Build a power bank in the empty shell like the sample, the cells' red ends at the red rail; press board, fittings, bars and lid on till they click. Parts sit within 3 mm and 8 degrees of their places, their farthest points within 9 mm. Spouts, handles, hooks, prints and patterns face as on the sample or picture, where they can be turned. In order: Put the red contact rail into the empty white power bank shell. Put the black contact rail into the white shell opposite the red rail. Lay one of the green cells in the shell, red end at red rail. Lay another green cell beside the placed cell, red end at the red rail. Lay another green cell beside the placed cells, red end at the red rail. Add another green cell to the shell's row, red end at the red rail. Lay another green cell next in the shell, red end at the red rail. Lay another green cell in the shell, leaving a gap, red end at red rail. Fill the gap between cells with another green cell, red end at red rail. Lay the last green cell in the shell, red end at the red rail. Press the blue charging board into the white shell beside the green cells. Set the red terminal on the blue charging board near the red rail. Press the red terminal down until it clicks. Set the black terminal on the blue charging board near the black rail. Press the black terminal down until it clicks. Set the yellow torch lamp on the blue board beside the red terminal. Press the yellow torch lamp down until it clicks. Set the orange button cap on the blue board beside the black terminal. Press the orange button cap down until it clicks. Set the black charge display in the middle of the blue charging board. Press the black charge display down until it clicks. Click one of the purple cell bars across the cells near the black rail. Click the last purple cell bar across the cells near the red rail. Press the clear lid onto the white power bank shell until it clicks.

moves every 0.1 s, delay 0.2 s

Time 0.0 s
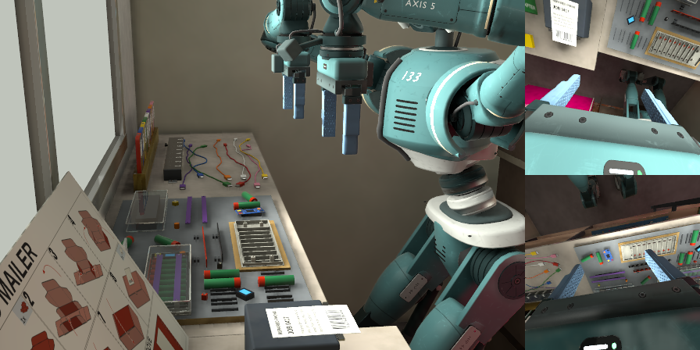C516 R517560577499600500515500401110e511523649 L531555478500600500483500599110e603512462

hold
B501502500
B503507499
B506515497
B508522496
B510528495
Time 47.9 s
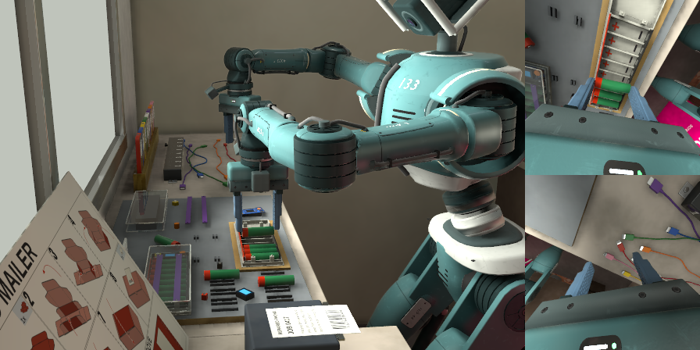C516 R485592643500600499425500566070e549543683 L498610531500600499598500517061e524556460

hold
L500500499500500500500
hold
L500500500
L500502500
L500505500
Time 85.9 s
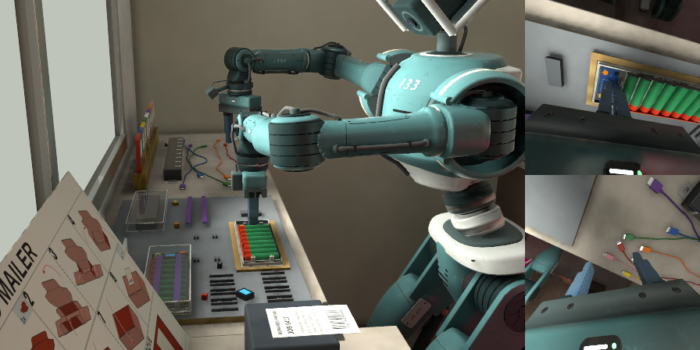C516 R485592643499600499425500566070e549544683 L495620559500600499512499401004e515556487

L500481500e499486500
L500484500
hold
hold
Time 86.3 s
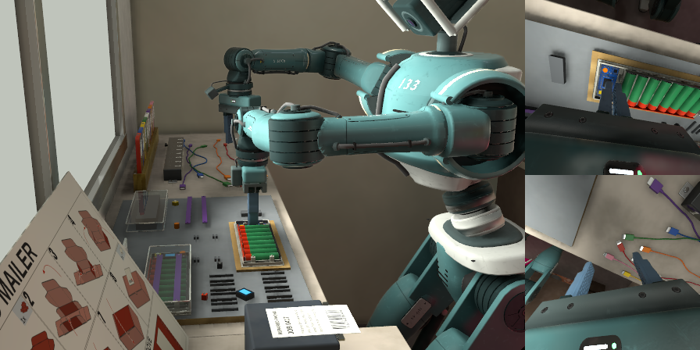C516 R485592643500600499425500566070e549544683 L495616559500600499512499401004e515553487

hold
L500495501500500500511
L499490499
L497487489500495500500
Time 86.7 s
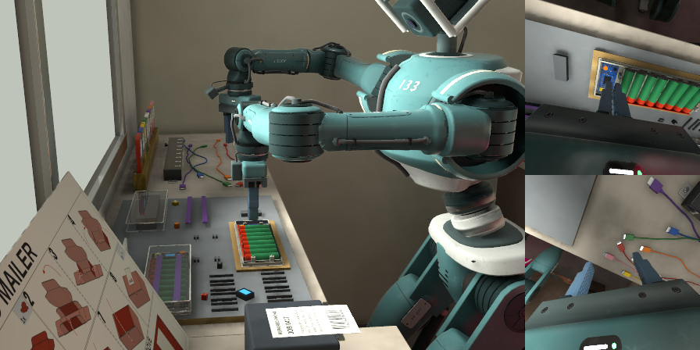C516 R485592643500600499425500566070e549544683 L495614559500600499512499401004e515552487

L494488476500489500500
L491493461500482500500
L489498450500477499500
L487500445500474499500
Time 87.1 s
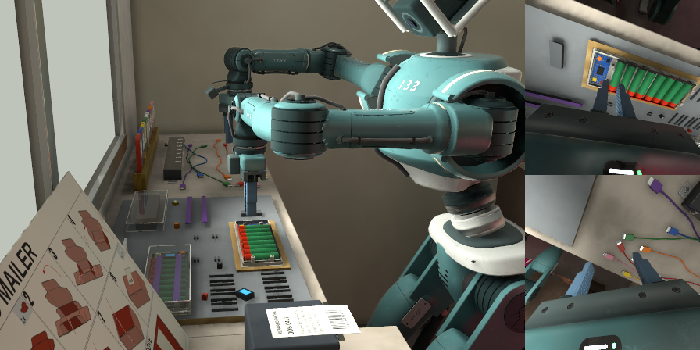C516 R485592643500600499425500566070e549544683 L494609552500600499522499403015e516550482

L487500445500474500500e516496459
L487500445500474500500
L487500445500474500500
L487501445500474500500
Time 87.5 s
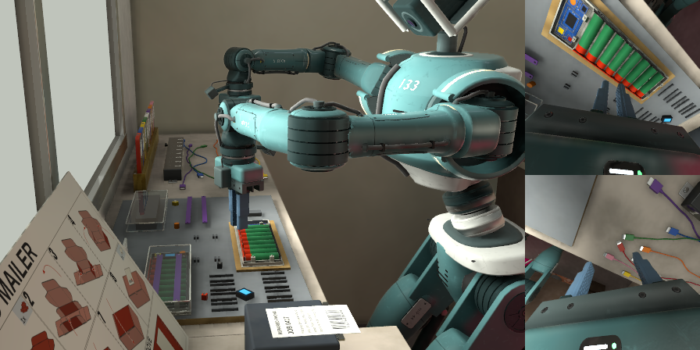C516 R485592643500600499425500566070e549544683 L489609532500600499553499415015e522549464

L486500445499474500500
L486500445499474500500
L487501446500475500500e520499476
L488504447500476500500e518500480
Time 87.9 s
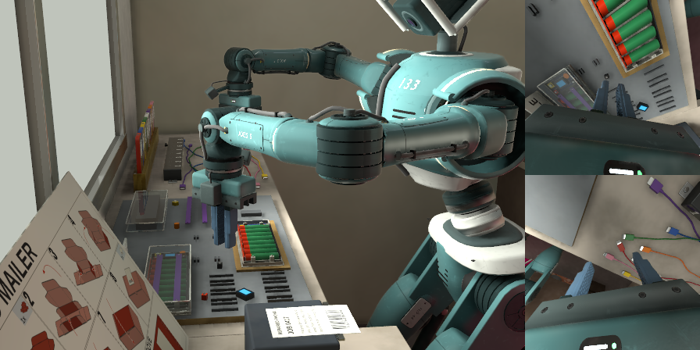C516 R485592643500600499425500566070e549544683 L483609505501600499583499445015e531550450

L489507451500478500500e516500484
L491509464500483500500
L494506478499489500500
L497503490499495500500
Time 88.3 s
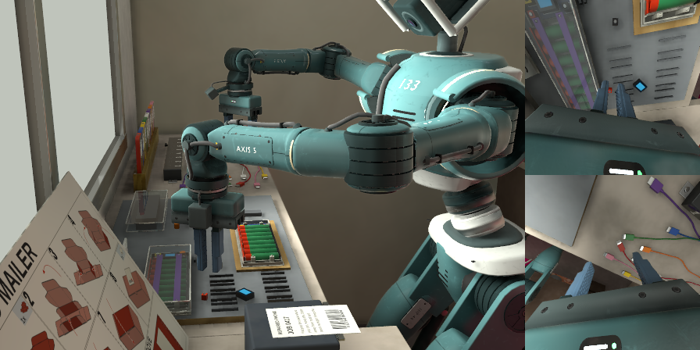C516 R485592643500600499425500566070e549544683 L479611486501600500596499473015e539550441

L499502497
hold
hold
hold
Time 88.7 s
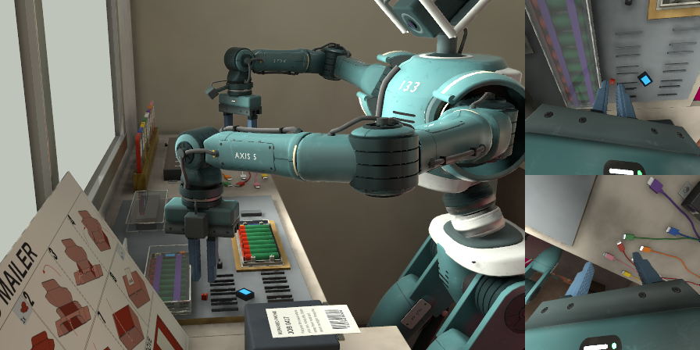C516 R485592643500600499425500566070e549544683 L478613480501600499599499483015e540551439

hold
hold
L500500501
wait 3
L500506500
L500511500
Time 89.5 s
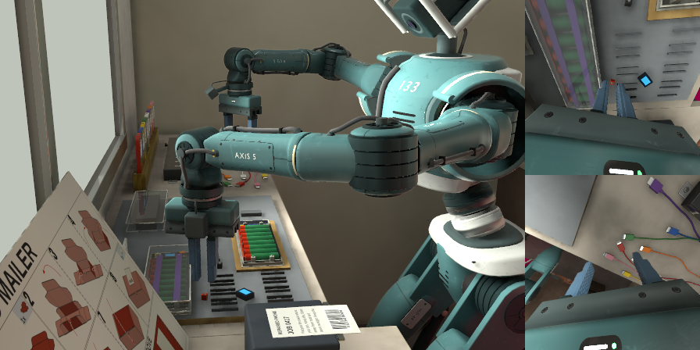C516 R485592643500600499425500566070e549544683 L478613480501600499598499483015e540551440

L500514500
L500513500
L500510500
L500506500
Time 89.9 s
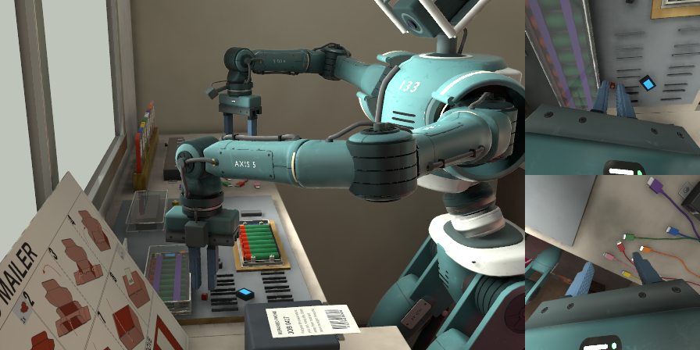C516 R485592643500600499425500566070e549544683 L478617480501600499598499483015e540552440

hold
L500501500
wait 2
L500500500500499500485
hold
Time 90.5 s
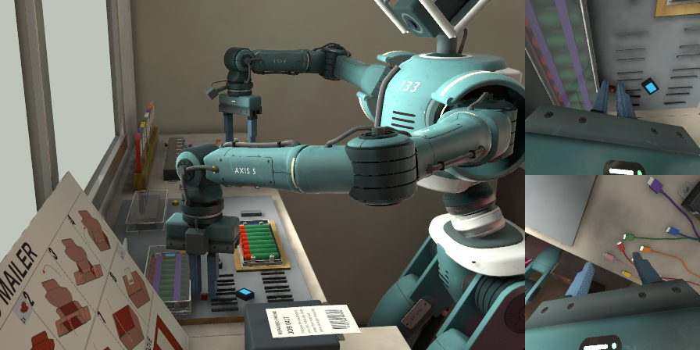C516 R485592643500600499425500566070e549544683 L478619480501600499598499483015e540554440

hold
hold
L500498500
L500489500
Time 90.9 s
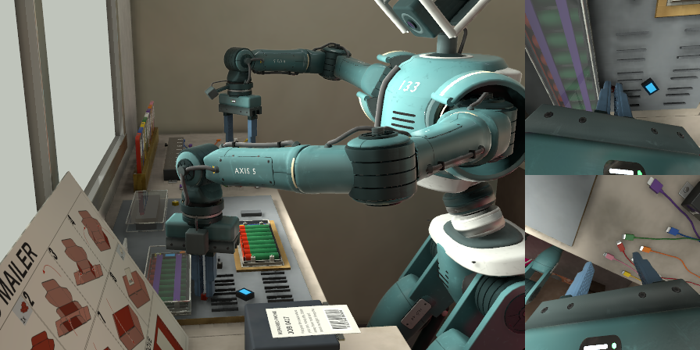C516 R485592643500600499425500566070e549544683 L478620480501600499599499483007e540554440

L501479502
L502475511500499500500
L504476523500498500500
L506485539500496500500
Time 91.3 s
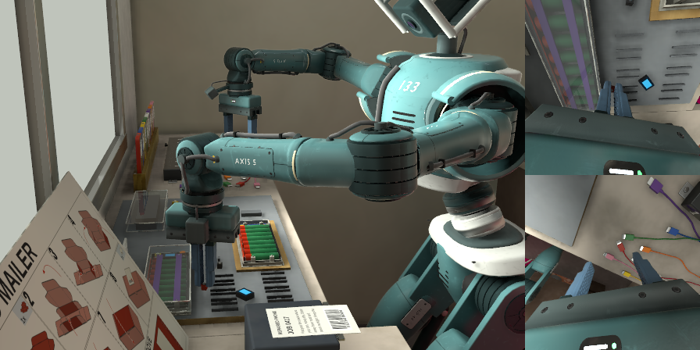C516 R485592643500600499425500566070e549544683 L478615481501600499599499483007e540552440

L508495550500495500500e481495520
L509500555500494499500e478496525
L508500556500494500500e477497529
L509501556501494500500e479500529
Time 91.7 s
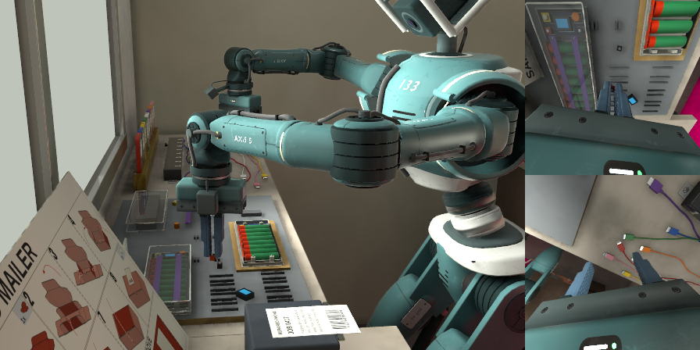C516 R485592643499600499425500566070e549544683 L480608498501600499599499490007e535549445

L509500556501494500500e479499533
L508500556501494500500
L508500556500495500500
L508499555500495500500
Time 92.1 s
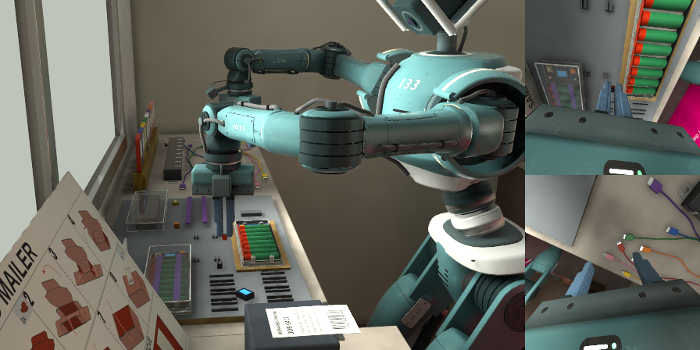C516 R485592643500600499425500566070e549543683 L484609522501600499600499499007e525548457

L508500554500494500500
L508504553500494501500e488502543
L508507549500495501500e491501542
L506509536501496500500
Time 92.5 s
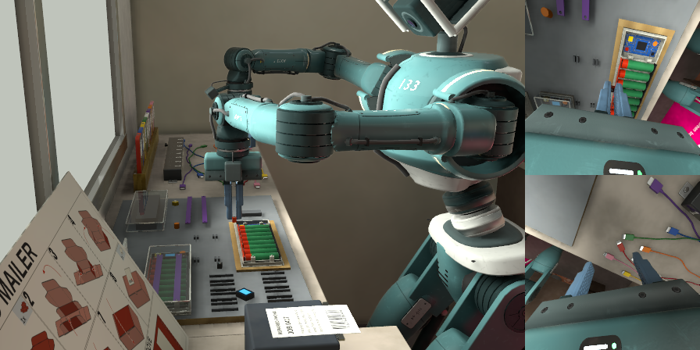C516 R485592643499600499425500566070e549544683 L487609546501600499600499507007e518549475

L503508523
L501505510
hold
hold
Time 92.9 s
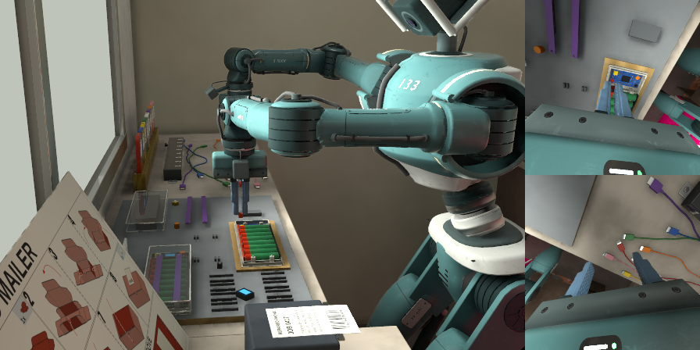C516 R485592643500600499425500566070e549544683 L489612559500600499599500512007e515551489

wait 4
L500499499
hold
hold
hold
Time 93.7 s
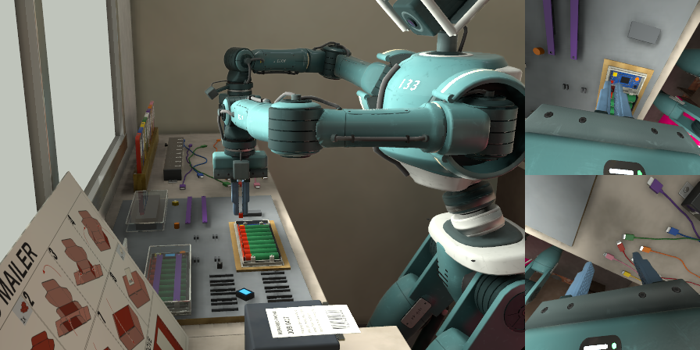C516 R485592643500600499425500566070e549544683 L489612559500600499599500511007e515551489

L500505500
L500510500
L500513500
L500513500
L500510500
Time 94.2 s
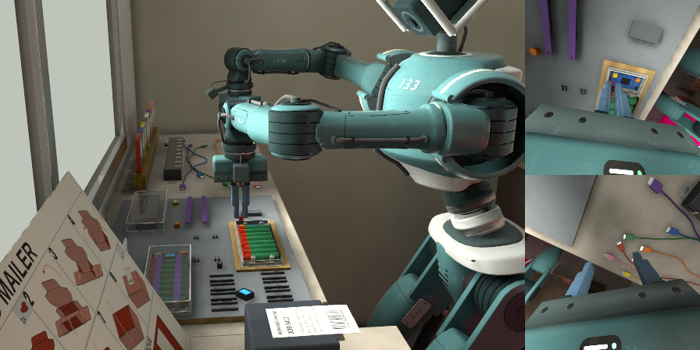C516 R485592643500600499425500566070e549544683 L489615559500600499599500512007e515552489

L500506500
hold
hold
hold
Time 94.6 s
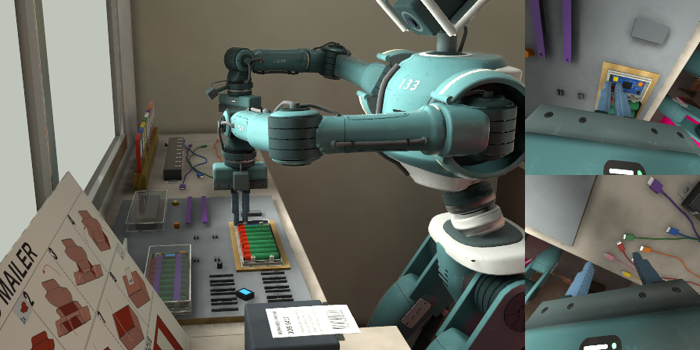C516 R485592643500600499425500566070e549544683 L489618559500600499599500511007e515554489

hold
L500501500500499500510
L500501500500499500506
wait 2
L500497500
L500493500
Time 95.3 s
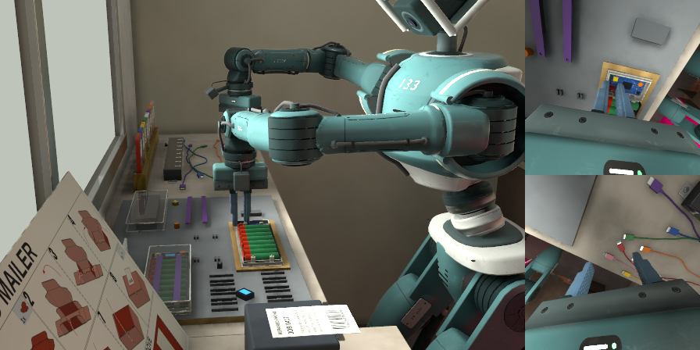C516 R485592643500600499425500566070e549544683 L489618559500600499599500512013e515554489

L497492500
L492496498
L491501498
L494503499
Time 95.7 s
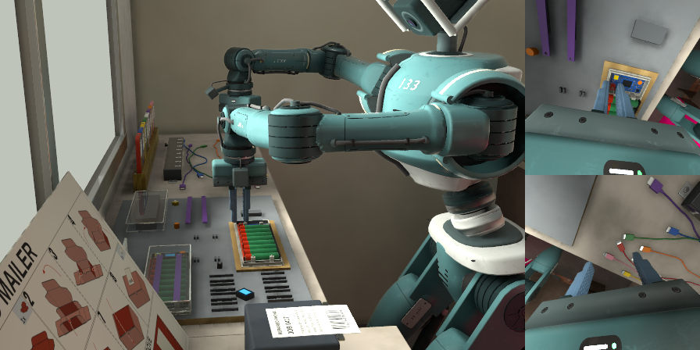C516 R485592643500600499425500566070e549544683 L488616559500600499599500512013e515553489

L498506500
L500511500
L501514500
L501519500
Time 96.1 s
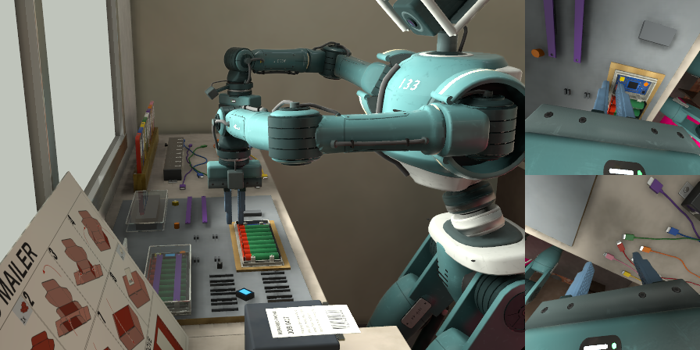C516 R485592643499600499425500566070e549544683 L486617559500600499599500512013e515554490

L501521500
hold
L501515500e500504501
L501505500e500496499
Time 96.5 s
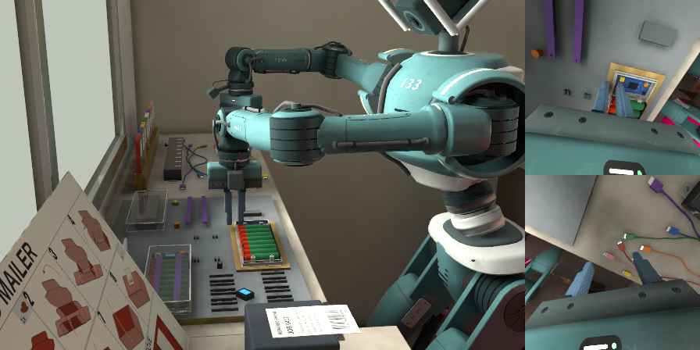C516 R486592643499600499425500566070e549543683 L486617559500600500599500512013e515555490

L501497500e500495499
L501491500
L500489500
hold
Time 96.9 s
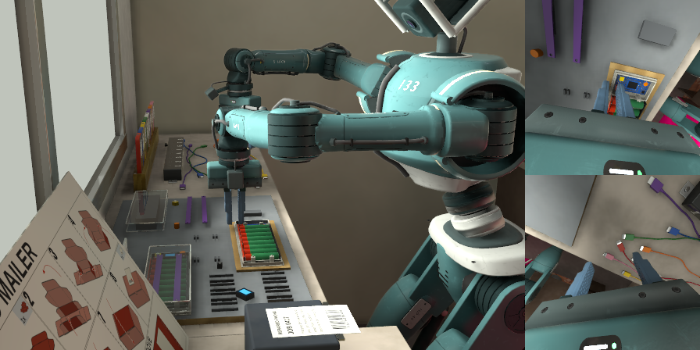C516 R485593643500600499425501566070e549544683 L486617559501600499599499512013e515553490

hold
L500500500
hold
L500499500500500500504
L500497500
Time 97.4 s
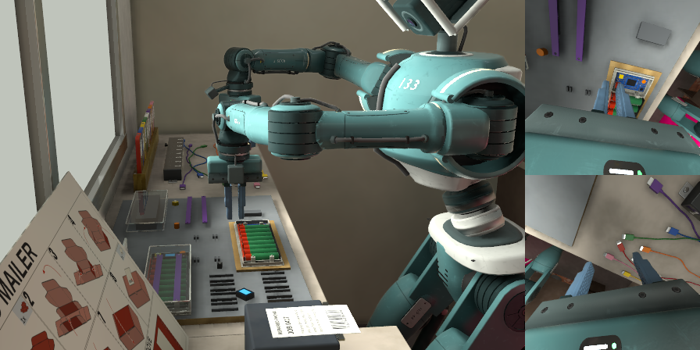C516 R485592643500600499425500566070e549543683 L486614559500600499599500512013e515552490

L499495493500501500500
L498495481500503500500
L496496466500504500500
L494498451500506500500
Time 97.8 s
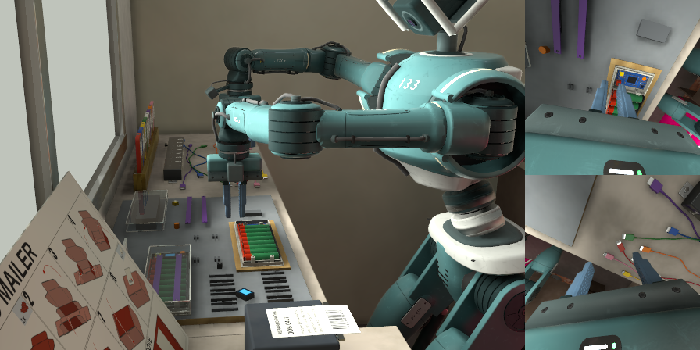C516 R485592643500600499425500566070e549543683 L486613557500600499599500511017e515551489

L494500442500507500500e513498451
L494501439500507500500e516497452
L494502441499507500500e519498455
L494505444499507500500e519502461
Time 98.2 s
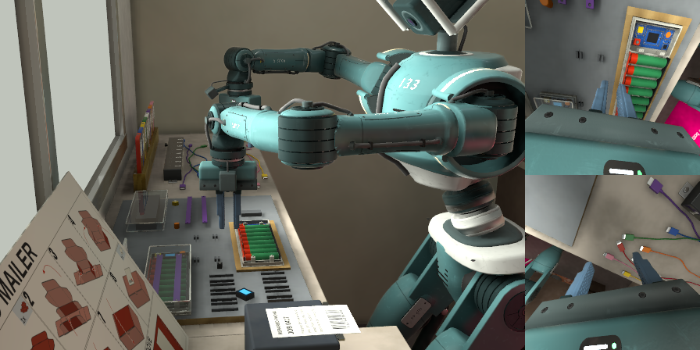C516 R485592643500600499425500566070e549543683 L484612536500600499600500502017e518551472

L495508453500506499500e516503471
L496508467500504499500
L498507482
L499503494499501500500
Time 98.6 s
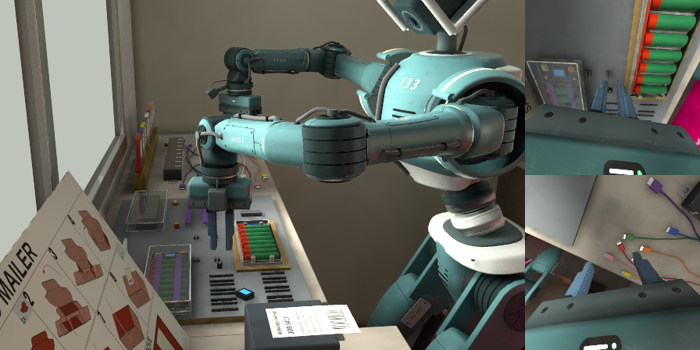C516 R485592643499600499425500566070e549543683 L482614514501600499600499493017e526551456

L500501499
hold
hold
L500506500500498500500
L500511500500497500500
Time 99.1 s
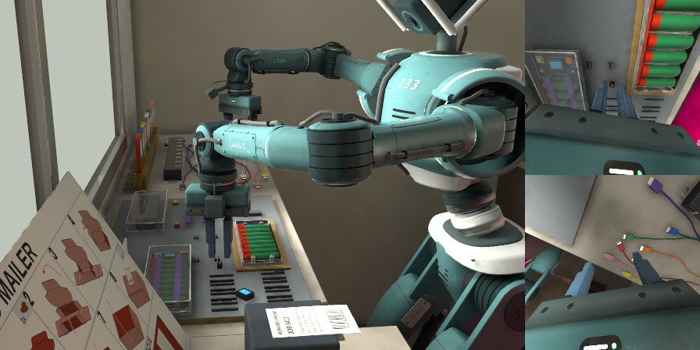C516 R485592643500600499425500566070e549543683 L481616511501600499600499492017e528552453

L500511500500497500500
L499507500
hold
hold
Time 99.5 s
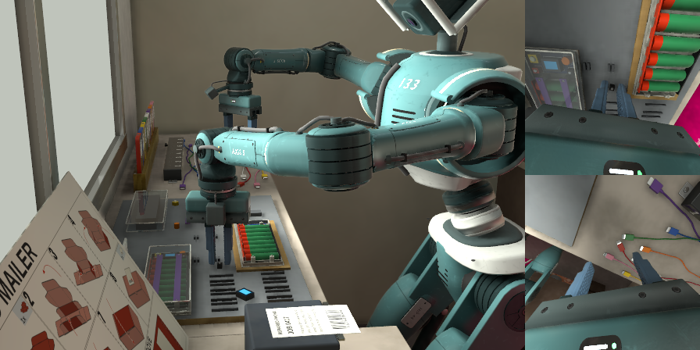C516 R485592643500600499425500566070e549543683 L482619511501600499600499495017e528553453

hold
L501500501500500500483
hold
L500500500
hold
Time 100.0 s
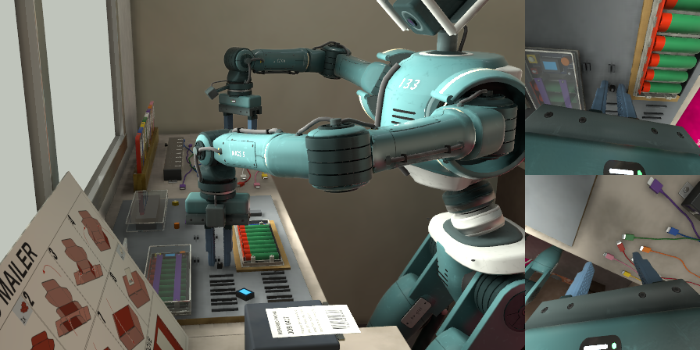C516 R485592643500600499425500566070e549543683 L481620511501600499600499495017e528554453

hold
hold
L500494500
L500484500
L502476505
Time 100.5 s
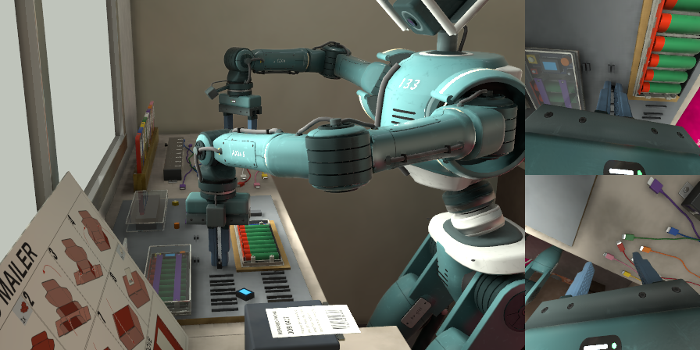C516 R485592643500600499425500566070e549543683 L481620511501600499600499495007e528554453

L506474515500499500500
L512480529500498500500
L517490540500496500500e488491521
L520498547500495500500
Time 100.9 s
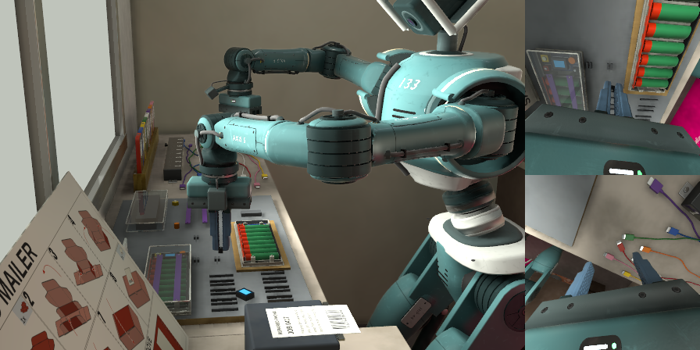C516 R485592643500600499425500566070e549543683 L482613512501600499600499496007e527550454

L521500549500495500500
L521500550500495500500
L521501550501495500500
L520502548501495500500
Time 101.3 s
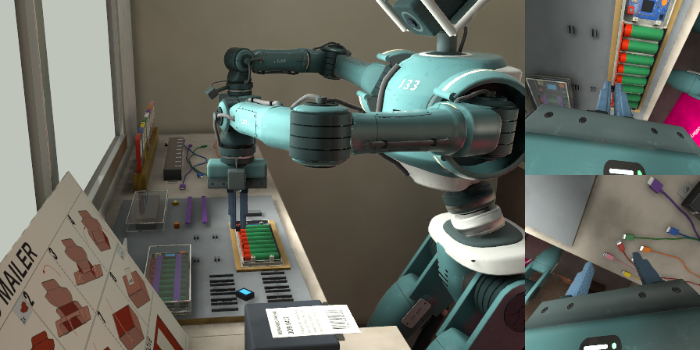C516 R485592643500600499425500566070e549544683 L490609532500600498600500502007e521548465

L519505546501496500500
L516507538500496500500e493502533
L511509526e496500524
L506507514e498502513
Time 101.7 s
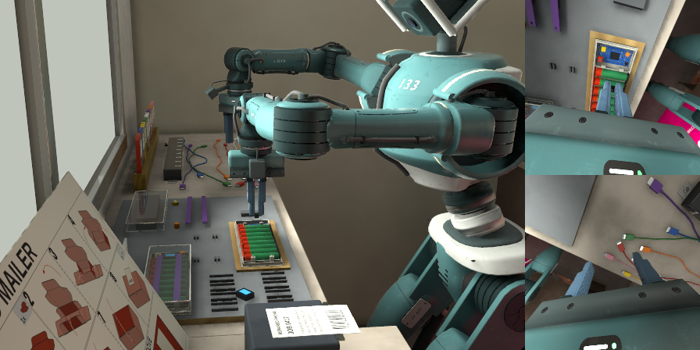C516 R485592643500600499425500566070e549544683 L498610553500600499600500509007e516549480

hold
L500500501
L500500500
hold
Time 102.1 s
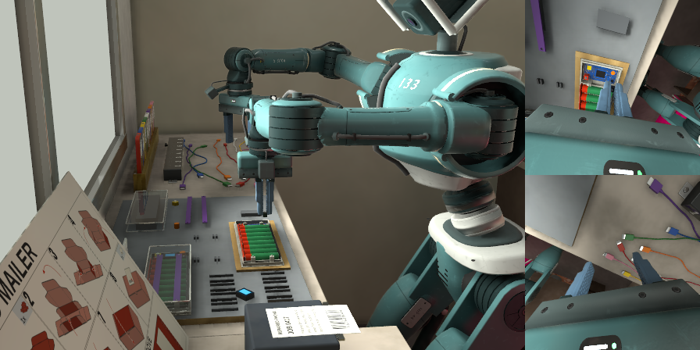C516 R485592643499600499425500566070e549543683 L501612561500600499599500512007e515550487

L500503500
L500508500500499500500
L500512500
L500512500
L500510500
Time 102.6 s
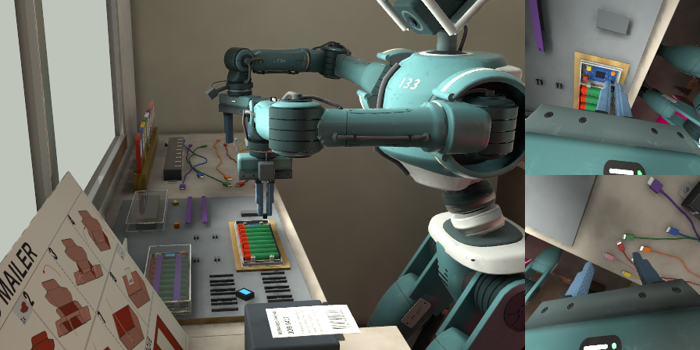C516 R485592643500600499425500566070e549543683 L501614561500600499599500512007e515551487

L500507500
L500504500
hold
hold
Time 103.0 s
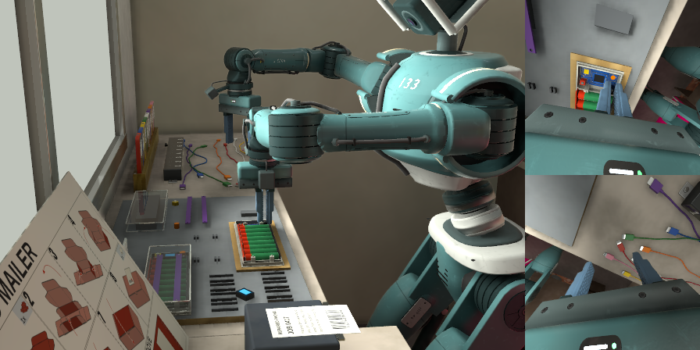C516 R485592643500600499425500566070e549543683 L501618561500600499599500512007e515553488

L500501500500500500510
L500501500500500500506
hold
hold
